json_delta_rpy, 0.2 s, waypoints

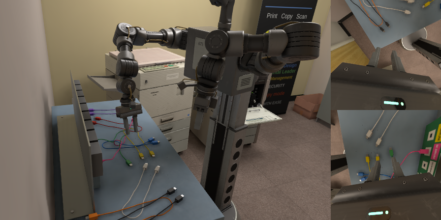R 557 -17 173, 1 28 -96, 100 -2 0, 32. L 480 321 349, 5 -7 -100, -81 -58 0, 32. Base. Camera 1095 905 789, -56 -71 -43, -80 59 6

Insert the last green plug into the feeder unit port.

{"right": {"position": {"x": 12.4, "y": -1.5, "z": -42.1}, "rotation": {"roll": 3.7, "pitch": 0.0, "yaw": 0.0}}, "left": {"position": {"x": 0.6, "y": -0.2, "z": -0.2}}}
